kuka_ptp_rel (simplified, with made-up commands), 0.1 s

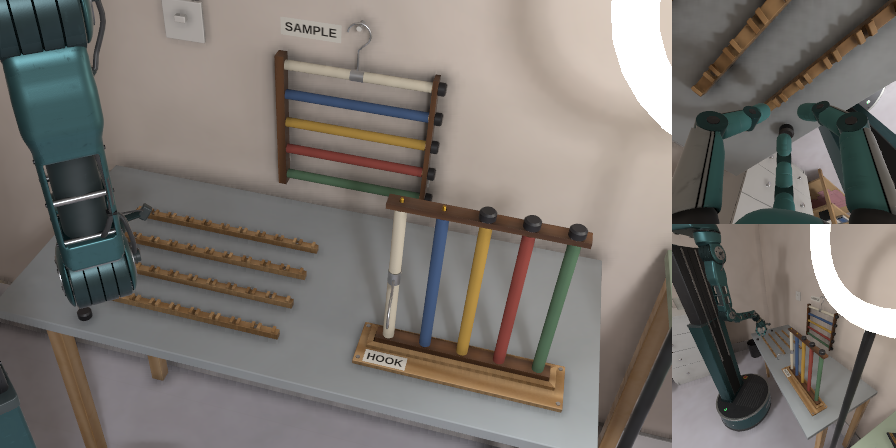R joints -78 -8 87 -19 -43 -150, 169 290 783, 0 0 -100, -54 -84 0, 36, tips 0 -26 152, 22 13 153, -23 13 152. Torso joints 806. Base. Camera -101 -744 1759, 46 61 -64, 80 -59 2

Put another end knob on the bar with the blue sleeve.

PTP_REL {A1 0.22, A2 0.04, A3 -0.07, A4 0.23, A5 0.09, A6 -0.30}
GRIP(36.2)
SET_base({forward -15.4, left 0.0, turn_left 0.00})
